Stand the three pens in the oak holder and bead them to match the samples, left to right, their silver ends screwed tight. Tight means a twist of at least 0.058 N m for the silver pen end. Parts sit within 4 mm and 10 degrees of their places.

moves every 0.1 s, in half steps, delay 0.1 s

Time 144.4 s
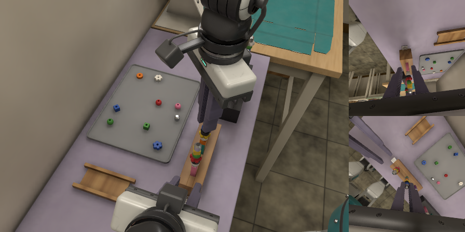C552 R518614333500600500473500596012e568540389 L508626308524571566406500534028e492550194

R500502500500602500500
R500502500500604500500e506480492
R500502500500604500500
R500502500500604500500
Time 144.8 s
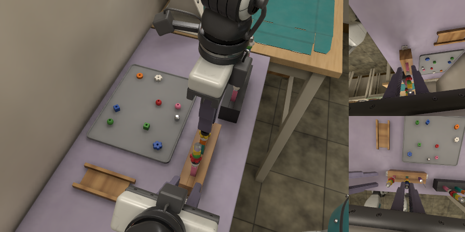C552 R518614333500600500549500587012e569535387 L508626308524571566406500534028e492550194

R500502500500604500500
R500502500500604500500e505476488
R500502500500604500500
R500502500500604500500
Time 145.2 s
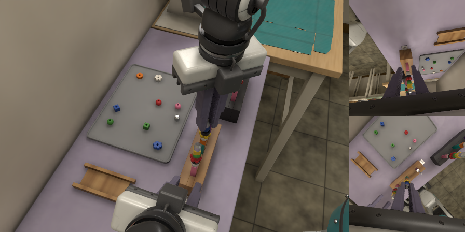C552 R518614333500600500597500525012e570531385 L509626308524571566406500534028e492550194

R500502500500596500514
R500502500500560500509
hold
hold
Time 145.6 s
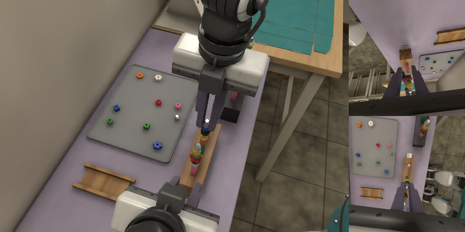C552 R518614333500600500592500461015e571528383 L509626308524571566406500534028e492550193

R500500500
R500500500500500500500
R500500500500492500500
R500500500500454500500e499504504
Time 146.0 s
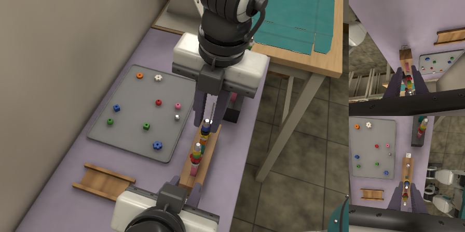C552 R518615333500600500592500461021e571528383 L508626308524571566406500534028e492550193

R500500500500414500500
R500500500500396500500
R500500500500394500500
R500500500500392500500e496518509
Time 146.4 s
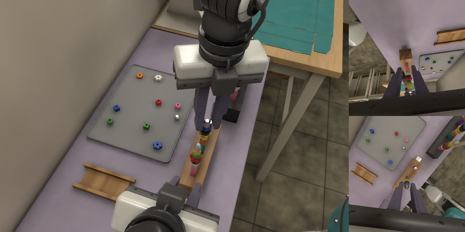C552 R518615333500600500597500524021e570531385 L508626308524571566406500534028e492550194

R500500500500392500500
R500500500500394500500
R500500500500394500500
R500500500500392500500e497516505
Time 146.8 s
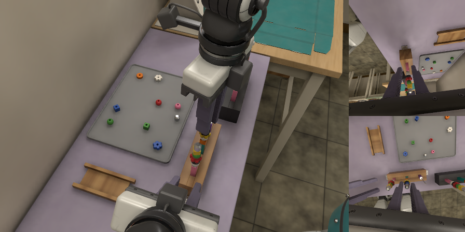C552 R518614333500600500549500587021e569535387 L508626308524571566406500534028e492550194

R500500500500392500500
R500500500500392500500
R498500501500392500500e495514506
R500500500500394500500
